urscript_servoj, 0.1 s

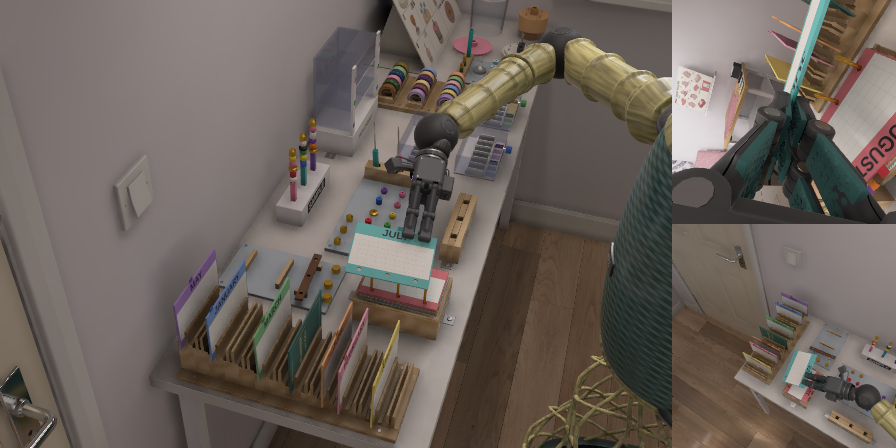R joints 66 66 105 133 -52 -32 30, 529 -41 168, -1 95 -31, 10 -31 -95, 2. Torso joints 562. Base. Camera 425 1062 1091, 17 -75 -64, -97 -23 1
servoj([1.1546, 1.1457, 1.8285, 2.3128, -0.9002, -0.5503, 0.5319])
rq_move(250)
set_torso([0.562])
set_base([0.000, 0.000, 0.0000])

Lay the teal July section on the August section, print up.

servoj([1.0521, 1.2080, 1.8462, 2.3598, -0.8165, -0.4458, 0.4610])
rq_move(255)
set_base([0.000, 0.000, -0.0002])
